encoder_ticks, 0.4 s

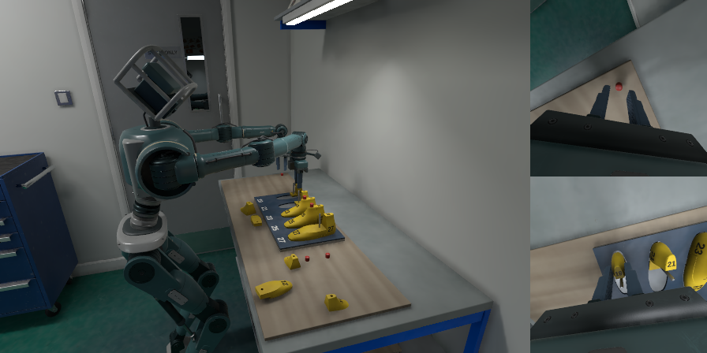R joints 93 -1 -99 43 -81 86 -131, 586 -7 80, -1 0 -100, -9 -100 0, 21. L joints 85 27 -83 40 -96 89 -122, 631 303 55, 0 0 -100, 70 -71 0, 31. Torso joints 367. Base. Camera 69 -1115 579, 29 89 -35, 95 -32 -4
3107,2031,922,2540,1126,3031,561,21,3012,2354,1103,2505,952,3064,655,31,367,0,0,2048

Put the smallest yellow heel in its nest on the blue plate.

3098,2029,918,2536,1122,3023,559,34,3012,2353,1103,2504,952,3064,655,31,367,0,0,2048
